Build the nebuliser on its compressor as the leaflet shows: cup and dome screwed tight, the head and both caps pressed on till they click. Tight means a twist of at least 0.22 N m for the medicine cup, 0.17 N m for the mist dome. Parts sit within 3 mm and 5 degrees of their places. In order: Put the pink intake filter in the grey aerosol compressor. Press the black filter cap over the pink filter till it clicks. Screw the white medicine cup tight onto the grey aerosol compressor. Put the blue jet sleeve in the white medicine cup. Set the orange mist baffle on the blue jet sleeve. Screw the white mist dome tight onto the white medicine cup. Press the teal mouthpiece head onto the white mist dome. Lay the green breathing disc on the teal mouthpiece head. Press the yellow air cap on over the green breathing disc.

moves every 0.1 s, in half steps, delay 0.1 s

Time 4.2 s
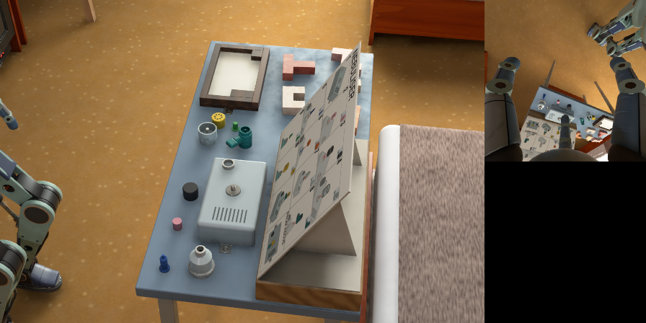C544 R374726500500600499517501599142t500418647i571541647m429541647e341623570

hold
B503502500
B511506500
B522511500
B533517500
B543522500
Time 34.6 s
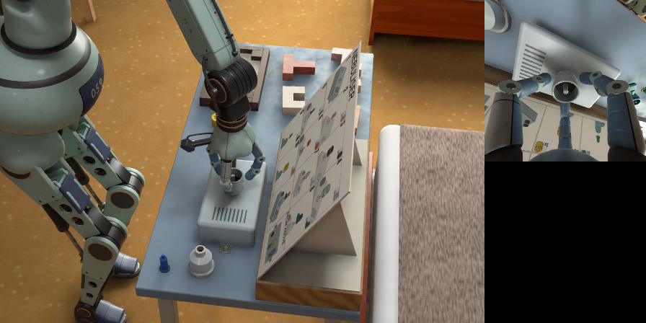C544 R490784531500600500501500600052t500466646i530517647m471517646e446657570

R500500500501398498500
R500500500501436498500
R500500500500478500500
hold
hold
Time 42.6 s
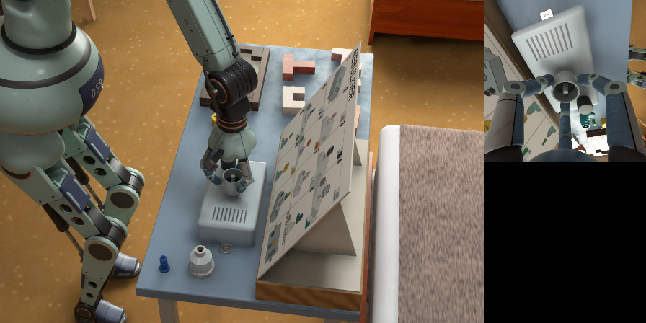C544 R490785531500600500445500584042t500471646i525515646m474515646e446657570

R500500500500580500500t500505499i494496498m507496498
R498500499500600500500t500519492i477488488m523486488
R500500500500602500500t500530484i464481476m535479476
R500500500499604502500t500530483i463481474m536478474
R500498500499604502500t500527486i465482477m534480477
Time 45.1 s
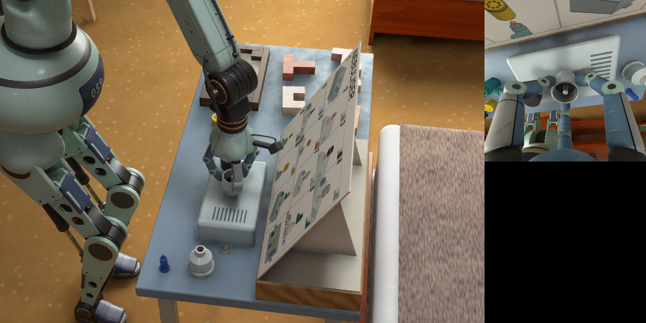C544 R490785532500600500414500449037t500475645i524512645m477513645e446658570

R498498499499602502500
R497498497499604502500
R498498499500604500500
R497498500500596500500t500519491i473488485m526485485
R497498500500558500500t500507498i490496497m510495497
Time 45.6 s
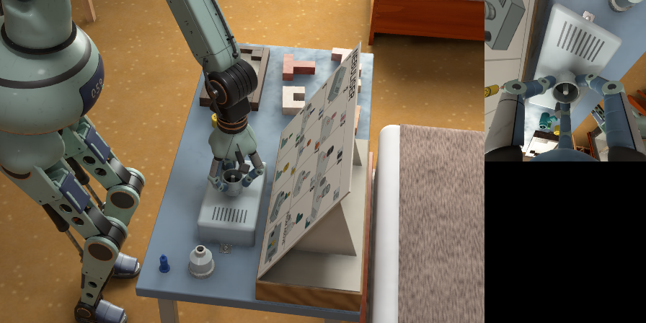C544 R490785531500600500409500541037t500475645i523512645m476514645e446658570

Rt500499500i501500500m499500500
Rt500497500i503502500m498501500
R498500499500490500500t500496500i504502500m497502500
R500500500500452500500
R500500500500412500500
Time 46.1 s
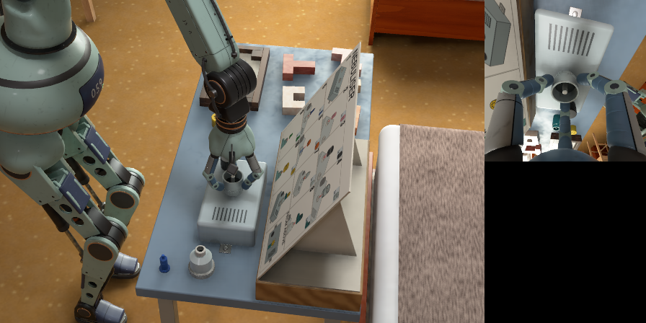C544 R490785531500600500406500535046t500470646i528514646m473516646e446658570

R500500500500394500500t500499500i501501500m499501500
R500500500500392500500t500498500i501502500m498501500
R500500500500392500500t500497500
R500500500501392498500t500497501i501502501
R500500500501392498500
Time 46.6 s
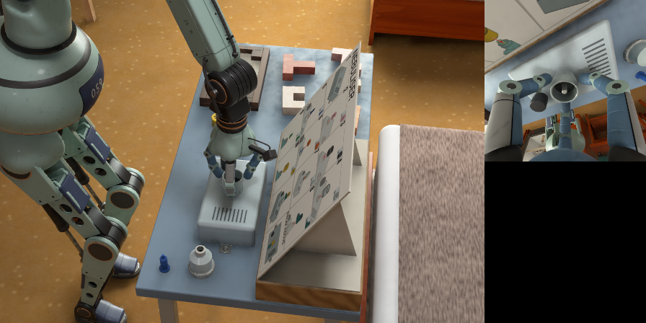C544 R490785531500600500421500439051t500467646i529516646m471517646e446658570

R500500500500390500500
R500500500500390500500
R500500500500392500500
R500500500501392498500
R500500500503392500500
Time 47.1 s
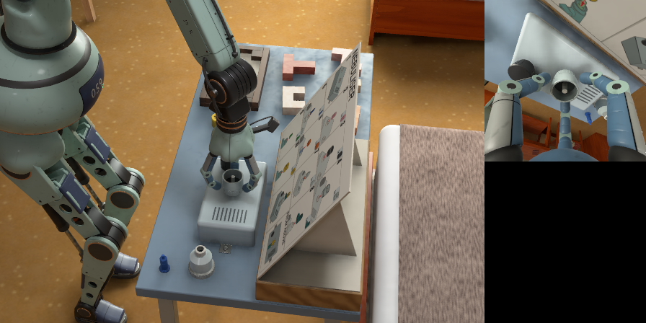C544 R490785531500600500512500401052t500466647i530517647m471517646e446658570

R500500500500390500500
R500500500500390500500
R500500500500392500500
R500500500500392500500
R500500500501392498500
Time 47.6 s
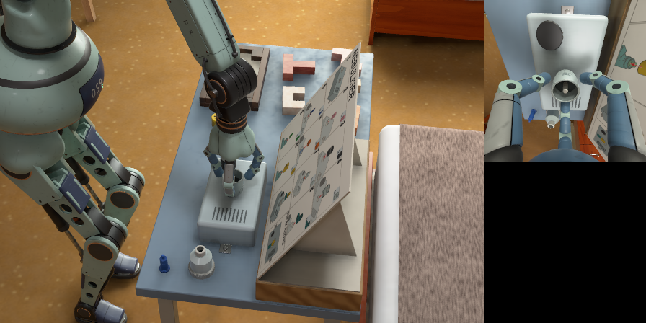C544 R490785531500600500591500459052t500466647i530517647m471517646e446658570

R500500500501390498500
R500500500500392500500
R500500500500390500500
R500500500500390500500
R500500500500392500500
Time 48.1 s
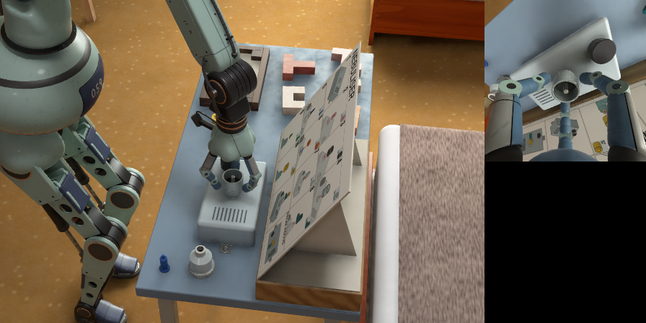C544 R490785531500600500582500558052t500466647i530517647m471517646e446658570

R500500500500392500500
R500500500500398500500t500506500i495497500m504498501
R500500500500436500500
R500500500500476500500t500506500i495497500m504498500
R500500500500494500500t500504500i496497500m505497500
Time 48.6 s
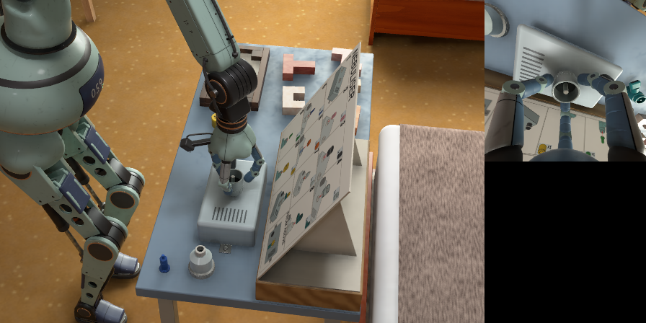C544 R490785531500600500525500597043t500471647i525515647m474515647e446658570

R500500500500506500500t500509497i489493496m512493496
R500500500500544500500t500519491i476486487m524486487
R500500500500586500500t500524488i470483482m529483482
R500498500500604500500t500520491i474487486m524484486
R500498500500606500500t500522489i470485482m527482483
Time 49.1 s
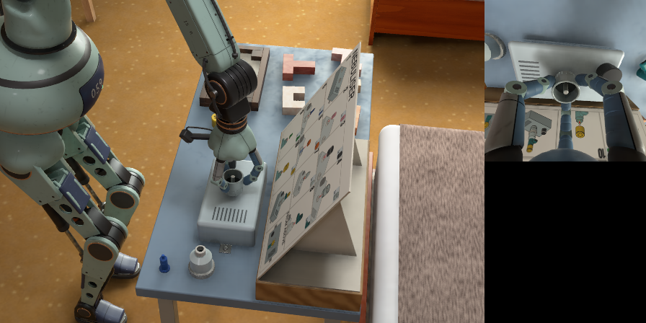C544 R490785531500600500570500571037t500474646i524512646m477515646e446658570

R500498500499606502500t500530483i461480472m536476473
R500498500499608502500t500531482i460479470m537476471
R501498498500608500500t500531482m537475471
R501498498500606500500
R501498498499606502500
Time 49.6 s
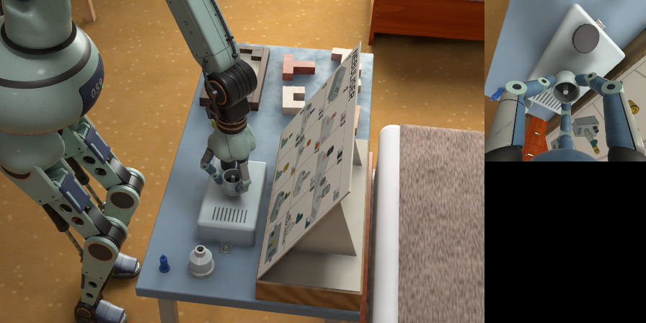C544 R490785532500600500598500479036t500475646i524512646m478515646e446658570

R501498498499606502500
R501498498498606499500i459481470m536474471
R501498498498600499500
R503498500500564500500i456486470m531471472
R503496500
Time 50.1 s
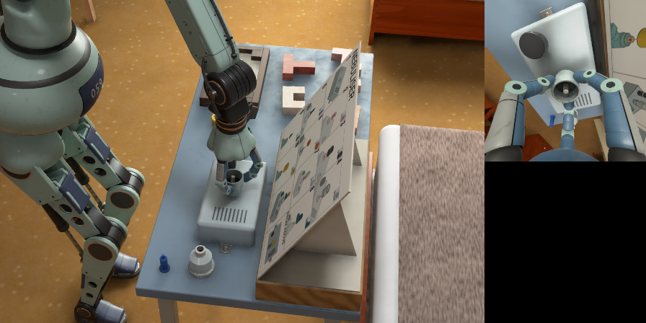C544 R489786531500600500548500413037t500474646i528505645m484520645e446658570

Ri453492470m527466473
Rm527465472
Rt500525488i460491477m525472479
R503496500500492500500t500509497i486496496m509491496
R503496500500482500500t500499500i501500500m500501500
R503498500498488499500t500497500i503501500m498502500
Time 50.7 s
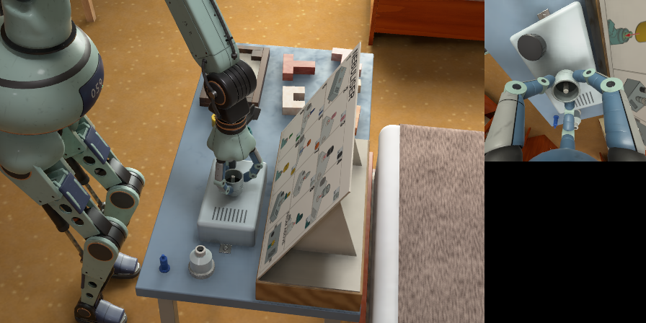C544 R489785531500600500554500416039t500473646i528506646m482520646e446658570

R503498500498496499500t500496500i504502500m496503500
Rt500493500i505507500m490502500
Rt500492500i502509501m490499501
Rt500496500i499508500m492497500
R499494502i498505500m496497500
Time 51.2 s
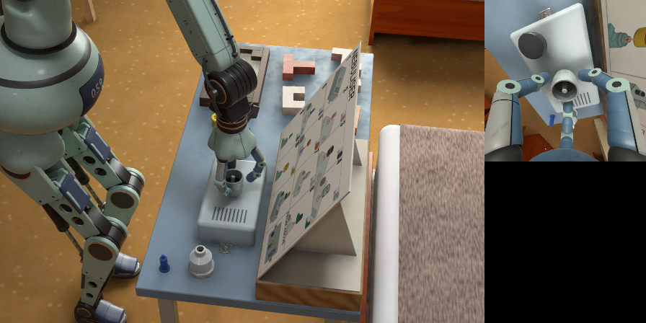C544 R490785531500600500555499417055t500463646i532514647m472520646e446658570

R499474502t500501500i499503500m498498500
R494456492500494500500t500508500i492498500m506495500
R474454468502476501500t500512500i489495500m509493500
R455468445502456501500t500512500i490494500m509494500
R441494427500440500500t500505499i494496498m506496498
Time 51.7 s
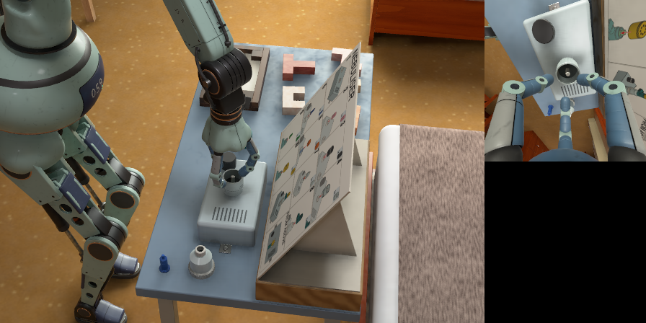C544 R484776525500600500569500427035t500475646i522513647m477513646e441653569

R433516421500430500500t500501500i499499500m501500500
R434526420500428500500t500506498i492496497m507496497
R434528419500426500500t500519492i478488488m521488489
R433528418500426500500t500502501i499500501m501499501
R435530422500430500500t500506498i492495497m508495497
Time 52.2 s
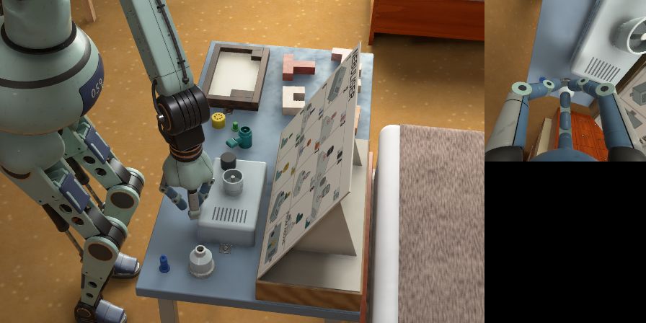C544 R466782503500600501599500487004t500488642i507504640m492505641e433659555

R444536433498440499500t500491504i511506506m490506506
R458538450498456499500m493504504
R478538474499476502500
R494532492
R500518500
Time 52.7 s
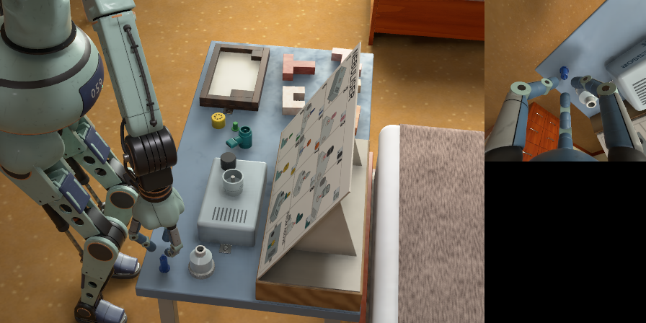C544 R456792492500600501598500521025t500479646i517510646m482510647e430667546

hold
hold
hold
R500516500
R498532499
R498538499
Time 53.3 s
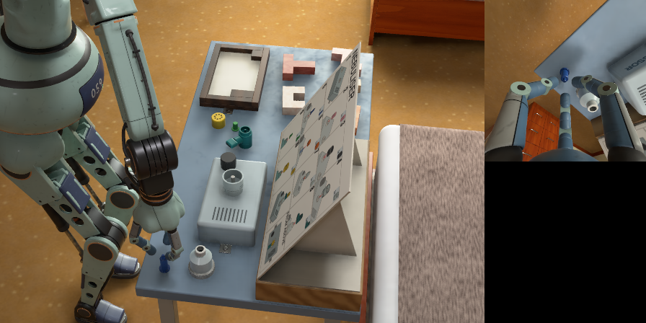C544 R456795492499600500598500521025t500479646i518510646m482510647e431670545

R498532499t500504500i496498500m504497500
R500520500498500499500
R500508500t500504500i496498500m505497500
R499502502t500504500i496498500m504498500
Rt500504500
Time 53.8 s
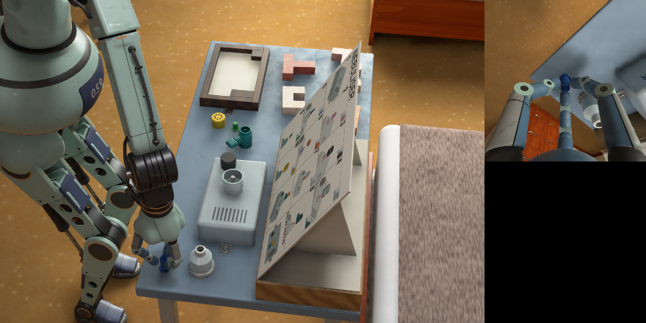C544 R456801491500600500598500521016t500483646i514508646m486507647e431673543

R500500500t500503499i495497498m506497497
Rt500512494i484491490m517490489
R500498500t500519489i475485482m526485481
R500486500i477487484m523487484
R502472501
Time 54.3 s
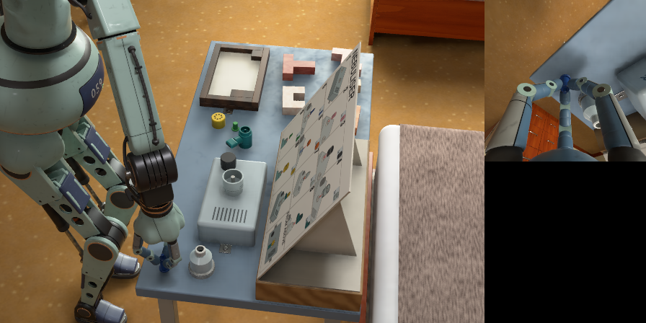C544 R456800492500600500598500521009t500487646i511506645m490505645e431672544

R506454508500498500500t500517490m521488485
R514438517500494500500
R532436537500488500500
R548444558502482501500t500518490i477487484m522487484
R559452570502478501500
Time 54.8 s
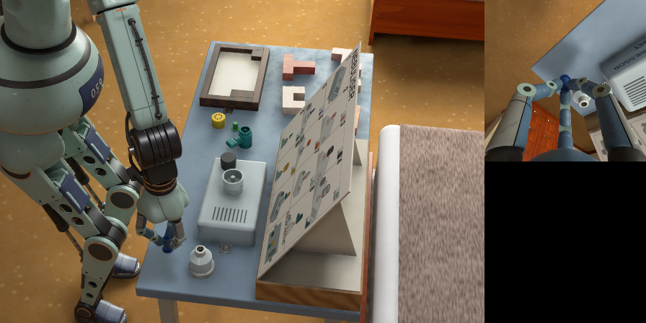C544 R461786497500600499596500527009t500487645i511506645m490505645e432660553

R562456572500478500500
R561458574501478498500
R562458575503478500500
R561462574502478501500
R562464572500480500500
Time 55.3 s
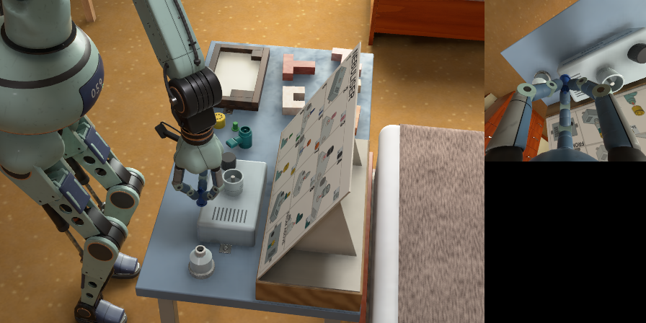C544 R478774518500600500588500547009t500487645i511506645m490505645e438651567

R556476567501482498500
R546490557503486500500
R526512532
R511526509500498500500i478486483
R503520500
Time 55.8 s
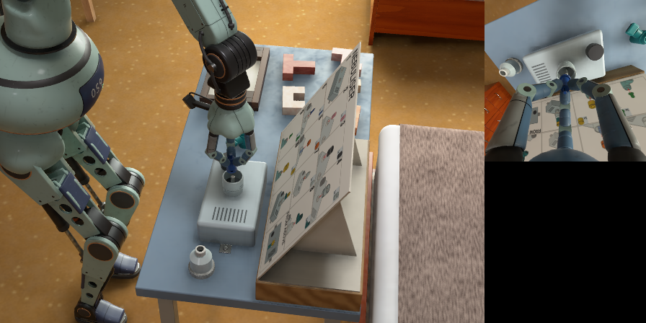C544 R490772532500600500582500557009t500487645i511506645m490505645e442651573

R500506500
hold
hold
R498504499
R498508499500502500500t500519489i477486483
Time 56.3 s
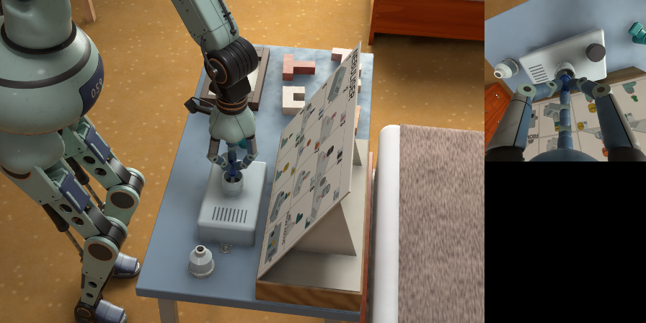C544 R490774532500600500582500557008t500487645i511506645m490505645e443651573

R500510500500516500500
R500512500500530500500
R500512500500536500500
R500510500500534500500
R500512500500522500500
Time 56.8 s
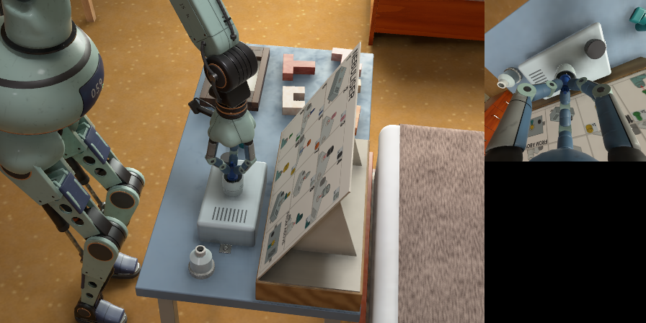C544 R490777531500600500593500538008t500487645i511506645m490505645e444653572

R500514500
R500516500
R500516500
hold
hold
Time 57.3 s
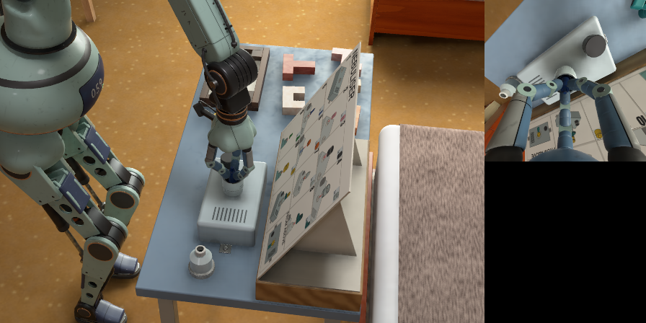C544 R490780531500600500595500532008t500487645i511506645m490505645e445655571

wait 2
Rt500514492i482489488m517490489
Rt500505498i494496497m506496497
Rt500499500i501500500m499500500
Rt500497500i502501500m497501500
Rt500495500i504502500m496502500
hold
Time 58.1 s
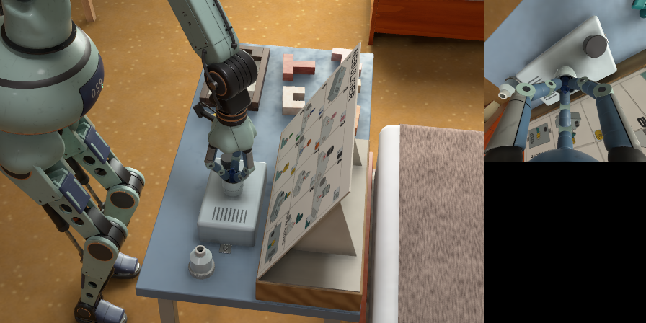C544 R490780531500600500595500532014t500484646i513507646m488506646e445655571

Rt500497500
hold
Rt500497501
Rt500497501
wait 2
R500480500t500496501
R502460504500498500500t500490501i505503500m494504500
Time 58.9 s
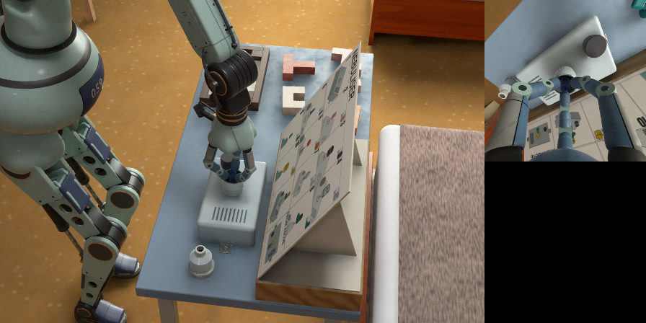C544 R490779531500600500595500532020t500480646i516509646m485508646e444654572

R508450525499488504500i507505500m491506500
R518456554498478512500t500495501i507504501
R529478578497468519500i505503501
R534502591496462523500
R537516596495460527500m499501501
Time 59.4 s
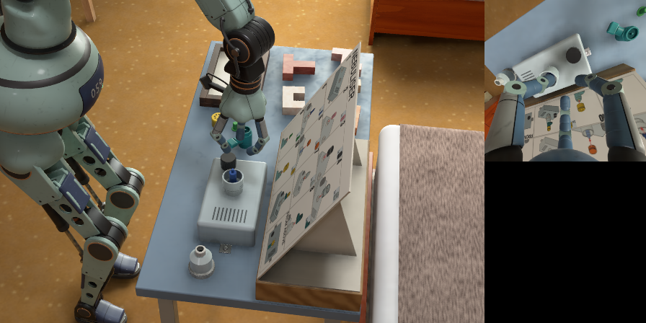C544 R495771547488599497584512553038t500472647i524513647m477513646e447650582

R538520599493460528500
R535518599491460526500
R535518599490460525500
R536520597486460523500
R540522596483460520500
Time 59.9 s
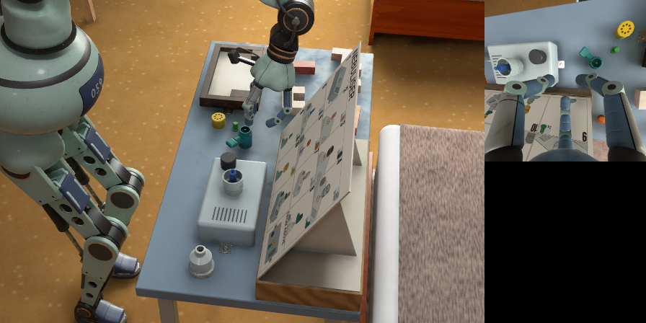C544 R505776573469593479553536577039t500473647i524514647m476514647e461660599

R552524587479462516500
R565528575478466511500
R580530554476474504500
R589530530474482497500
R594534515482488487500
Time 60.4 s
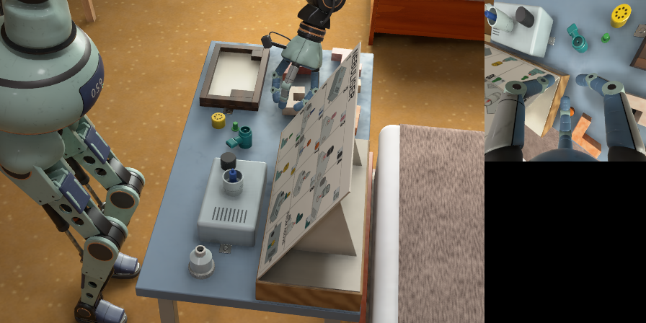C544 R524782590471582451527556578039t500473647i524514647m476514647e472680617

R594536505491496482500
R580540494496498486500
R561544483
R536540478
R515530479501500498500
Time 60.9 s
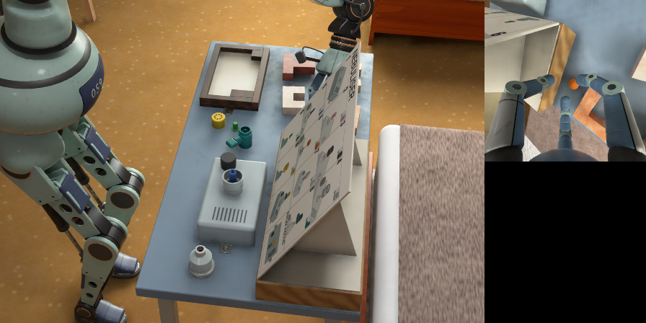C544 R543793589478582446530558576039t500473647i524514647m476514647e477706618

R504518485
hold
hold
hold
R499516494
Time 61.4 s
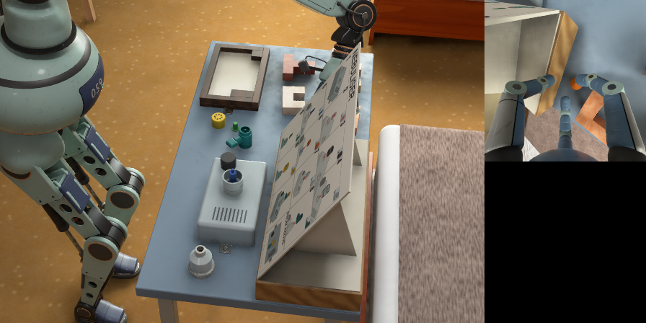C544 R543795587479582447530557576039t500473647i524514647m476514647e477708617

R499534492
R498540493
R498536496t500506500i495498500m505497500
R500524497
Ri495497500m505497500
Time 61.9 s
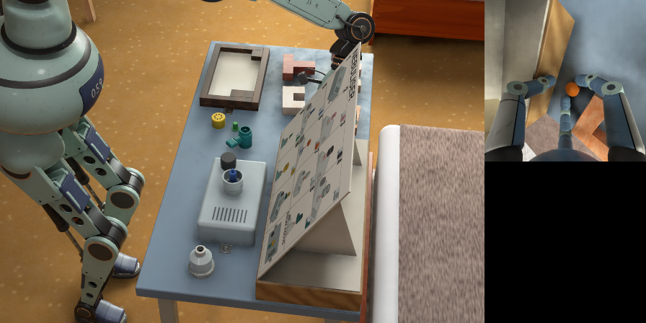C544 R543804585479582447530557576032t500477647i521512647m479512647e477716616

R500502500t500504499i495497498m505497498
Rt500501500i498499500m501499500
Rm501500500
Rm501500500
hold
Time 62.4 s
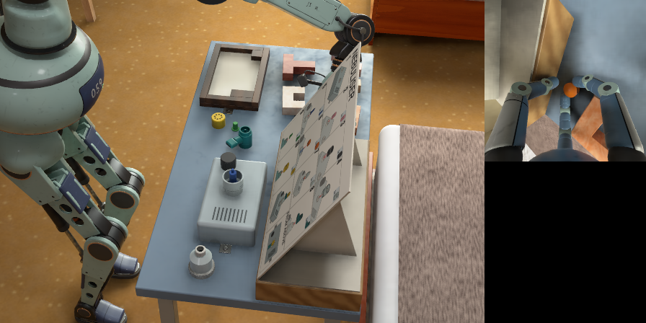C544 R543804585479582447530557576028t500479647i519511647m480511647e477716616

Rm502500499
R500498500
R499486502i498499499m502500499
R497472503m502499499
R494454511i497499499
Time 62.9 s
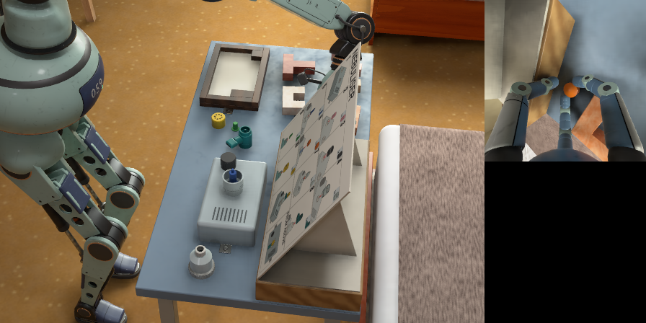C544 R543801586479582447530557576027t500479647i519510647m481511647e478712616

R484442516m503499499
R465432520i497500499
R442430520
R424436507m503500500
R414448494
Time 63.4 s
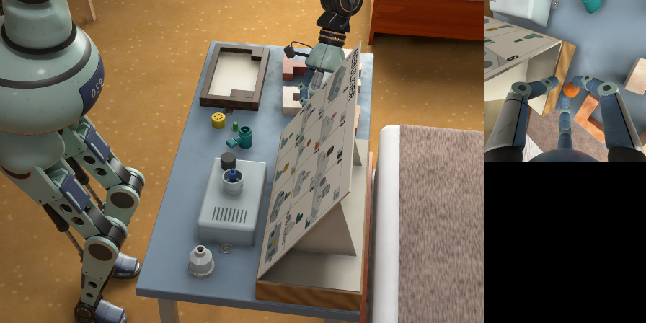C544 R531784590480582447530557576027t500479647i519510647m481510647e473683618

R411454478
R413458467
R420462449m504500499
R430468434
R446474421
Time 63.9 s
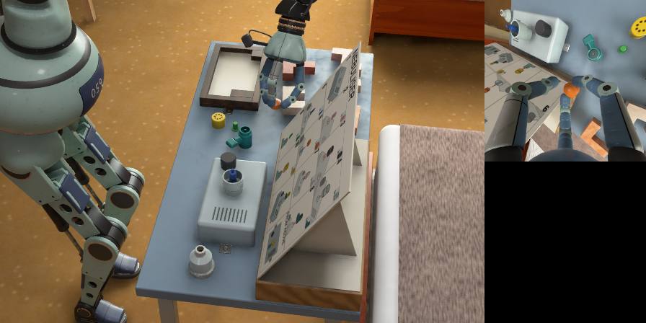C544 R508773579479582447530557576027t500479647i519510647m481511647e462659612

R458478410i497500499m504499498
R463482404
R465482404i496500499
R465482404
R465484404
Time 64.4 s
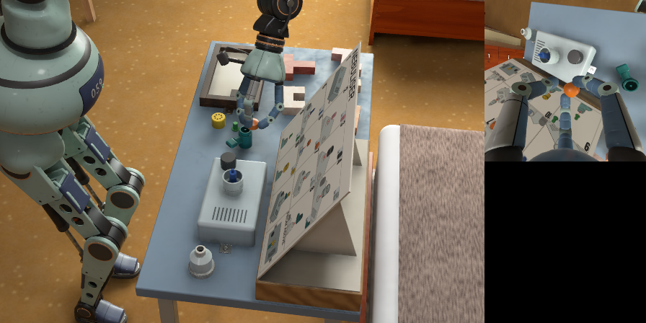C544 R498768553479582447530557576027t500479647i519511647m482511646e455652599

R466486407m503499499
R469488409
R473502426
R479518444i495500499
R489526470
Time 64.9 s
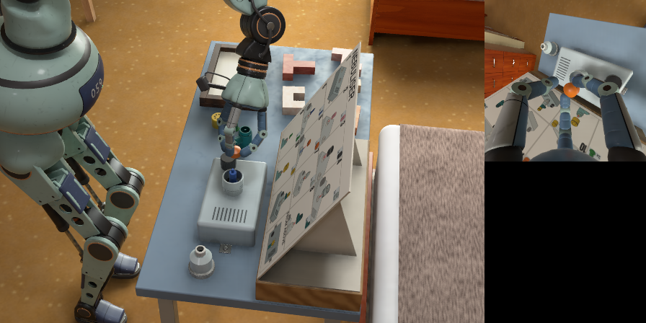C544 R490768532479582447530557576027t500479647i519511647m482510646e451651588

R498526490
R500516500
Ri495500498
hold
Ri496499498
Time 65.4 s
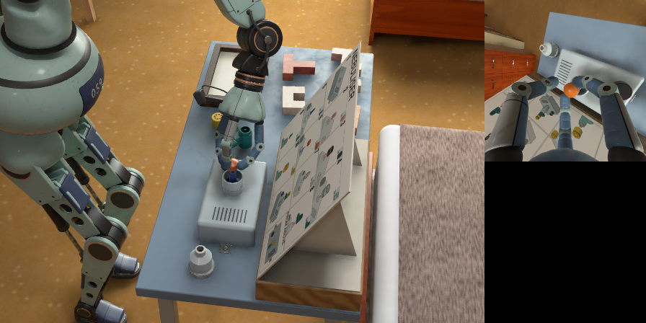C544 R489771530479582447530557576027t500479647i518511647m481510647e452653587

hold
R502502501
R503504500503500503500m504500499
R503506500506500505500
R503506500m505500499
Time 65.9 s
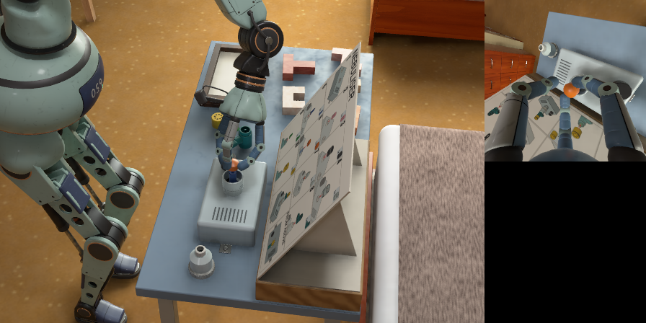C544 R490772531477583449529556577027t500479647i518511646m481511647e453654587

R500506500
hold
Rm505499498
hold
hold
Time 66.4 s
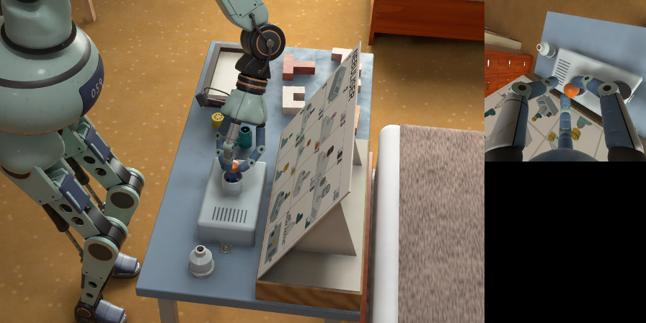C544 R490773531477583449529556578026t500479647i519511646m482511647e453655586

hold
R500502500
R500506500i495499499
R500510500
R500510500
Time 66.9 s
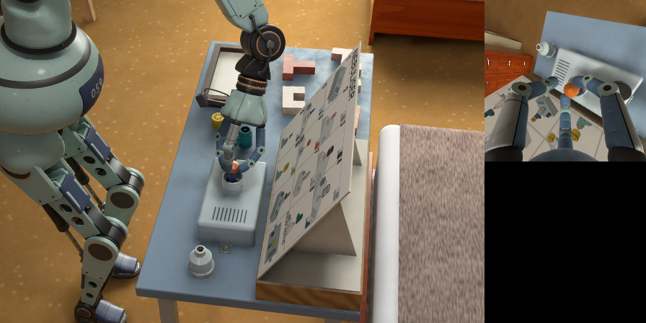C544 R490774531477583449529556578026t500479647i519511647m482511647e454656586

R500506500
R500504500
hold
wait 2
Rt500492500i503504499m496503499
Ri504505499m495504499
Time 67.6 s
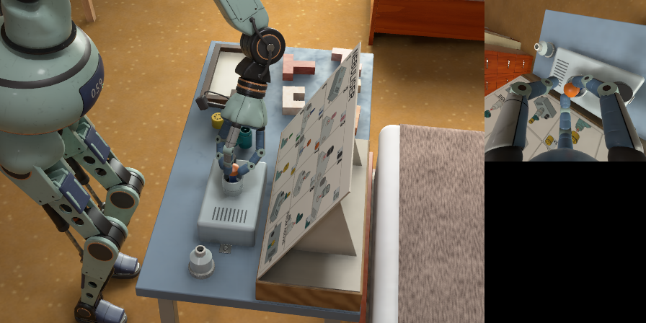C544 R490775530477583449529556578027t500479647i519511647m482511647e454656586

Ri505505499m495504499
Ri504502500m496502500
Ri503500501m497501501
hold
Rm499500501
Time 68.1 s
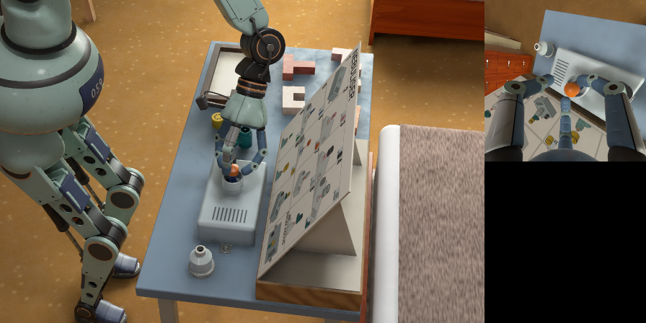C544 R490775531477583449529556578042t500471647i525515647m475515647e454656586

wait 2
R497482495t500493500i506503500m495503500
R494468485502502501500
R485480462512506502500
R480504439523508501500m498501500
R478520430531508497500
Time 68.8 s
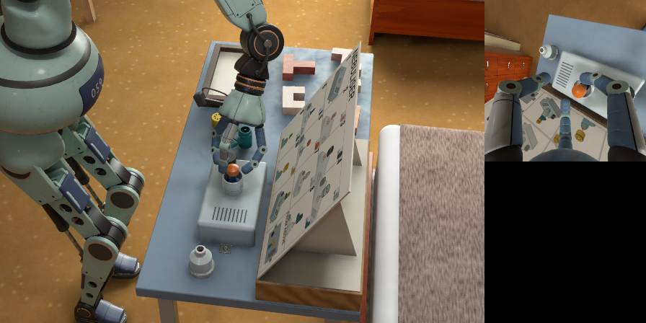C544 R487771525475585454531552580054t500465647i530518647m470518647e451655581

R477524431534506494500
R475524433532504490500
R475526433530502486500
R474528431528498482500
R475526433527496480500
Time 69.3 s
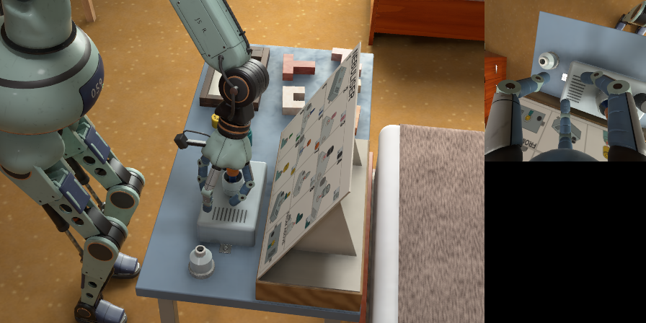C544 R481778507481597482537523590055t500464647i531518647m470518647e444662562

R476528436522496477500
R476530441519496474500
R482530456513496482500
R489526473508498491500
R496516489
